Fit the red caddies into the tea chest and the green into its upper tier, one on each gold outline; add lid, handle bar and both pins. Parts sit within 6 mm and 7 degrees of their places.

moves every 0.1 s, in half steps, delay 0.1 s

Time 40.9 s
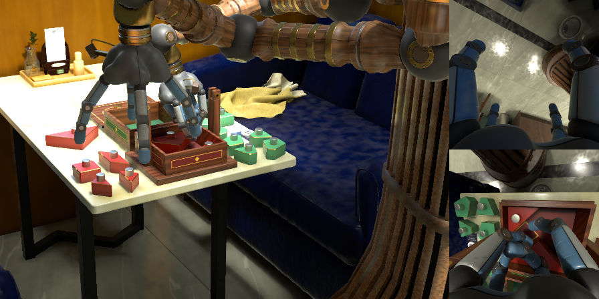C523 R481702748533594492408534522000t500513657i525500678m500475613r475500679e535620822 L461638587500600500479500598195t500610679i610500679m500390679r390500679e511611666

hold
Rt500501499
R503498499t500501500
R504498500
Rt500501500
Rt500501500
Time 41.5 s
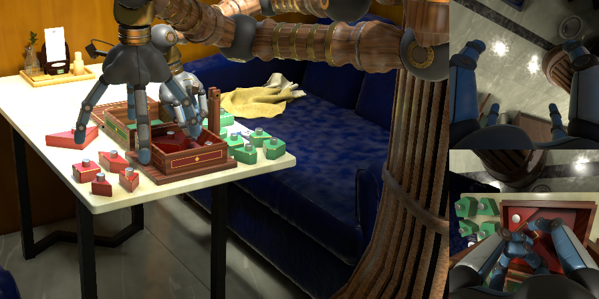C523 R481702748533594492409534522000t500513658i525500678m500475613r475500679e536620822 L461638587500600500479500598195t500610679i610500679m500390679r390500679e511611666

Rt500500501
Rt500500501
R501494498t500500502
R501486498t500501500
R500466491500498500500t500503496e487482498
R496440480500494500500t500503496e475464497
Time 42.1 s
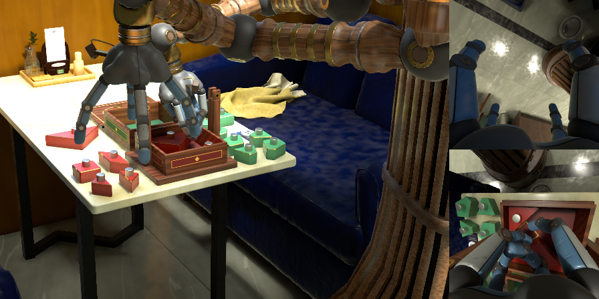C523 R481700748533594492409534522000t500511661i525500678m500475613r475500679e535618823 L461638587500600500479500598195t500610679i610500679m500390679r390500679e511611666

R485422454501486498500t500503496
R469418422502476496500
R452432403504466496500
R441458397504462496500
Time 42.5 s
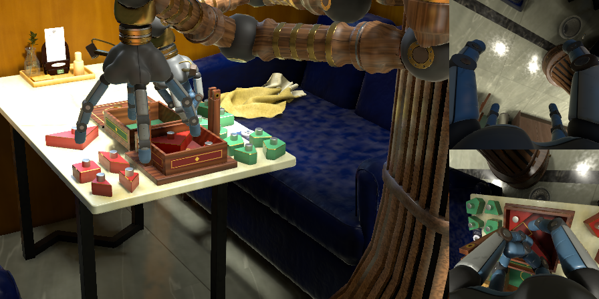C523 R477685739534594496407534512000t500513657i525500678m500475613r475500679e523611818 L461638587500600500479500598195t500610679i610500679m500390679r390500679e511611666

R434480398504460496500e373482397
R426492405504458497500e383480389
R416504416504458497500e395460383
R409522426505458498500t500501500e406468375
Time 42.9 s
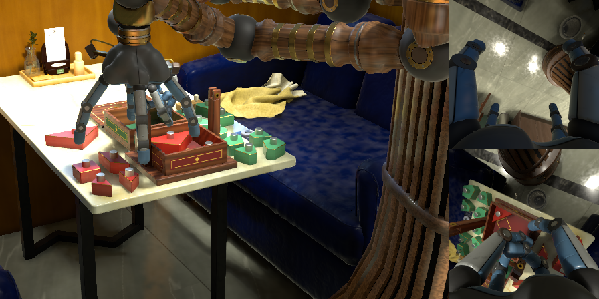C523 R459680715537592512410539481000t500513657i525500678m500475613r475500679e489603789 L461638587500600500479500598195t500610679i610500679m500390679r390500679e512611666

R400544435504458500500e420502373
R392574447504458502500t500500501e433532373
R393590460505462503500t500500501e449540381
R402586472504466504500t500500502
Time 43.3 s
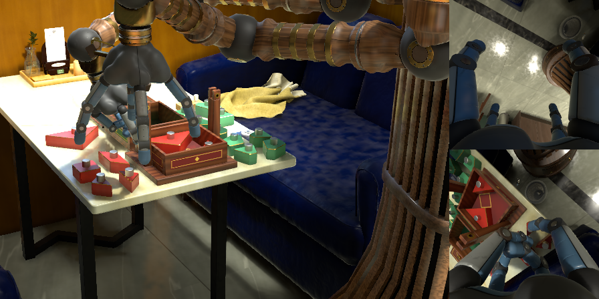C523 R436692703534590526421542455000t500513658i525500678m500475613r475500679e474607761 L461638586500600500479500598195t500610679i610500679m500390679r390500679e512611666

R424568482504472506500t500501500
R455542491502484505500t500503496
R480518499500492504500t500503496
R495506502t500503496
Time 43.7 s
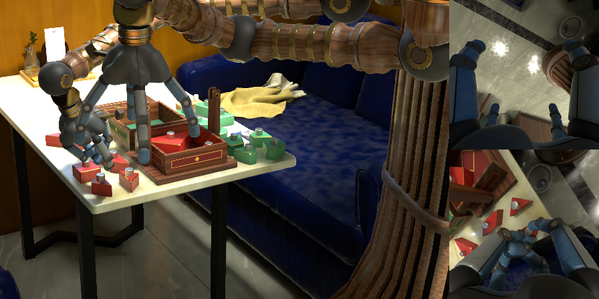C523 R421705699529590533429543444000t500511660i525500678m500475613r475500679e470612749 L461638586500600500479500598195t500610679i610500679m500390679r390500679e512611666

hold
R502500501501500503500
hold
R503500499
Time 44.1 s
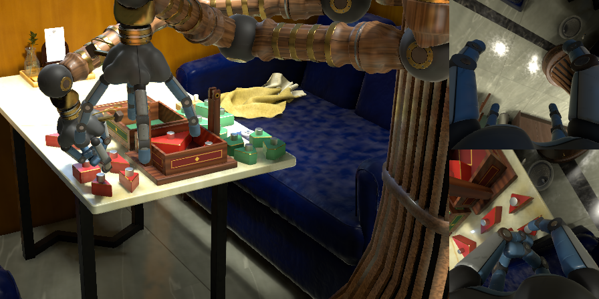C523 R420706700527590534430542443000t500513657i525500678m500475613r475500679e470612749 L461638587500600500479500598195t500610679i610500679m500390679r390500679e512611666

R503506499
R503516499
R503530499t500501500
R503532499t500501501e499516484
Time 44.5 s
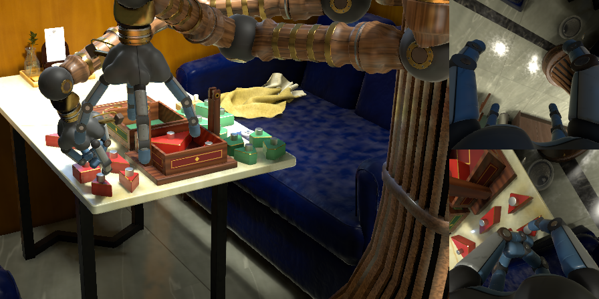C523 R420708700527590534429542443000t500513657i525500678m500475613r475500679e470614749 L461638587500600500479500598195t500610679i610500679m500390679r390500679e512611666

R503522499t500500501
R501510498501500503500t500500501
R504504497t500500501
Rt500501500i500501501
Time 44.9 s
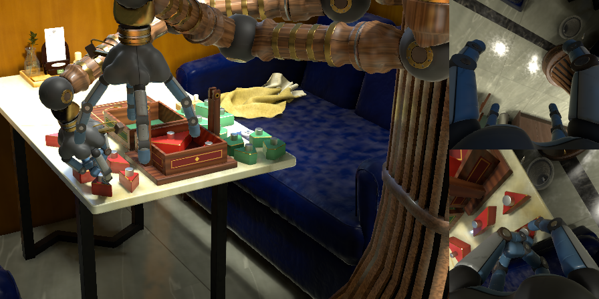C523 R420713700526590534429542443000t500512659i525499678m500475613r475500679e470616747 L461638587500600500479500598195t500610679i610500679m500390679r390500679e512611666

Rt500503496i501502502
Rt500503496i501503502
Rt500503496i502502501r507500500
Rt500503497i493501500r509500498
Ri491501498r510500497
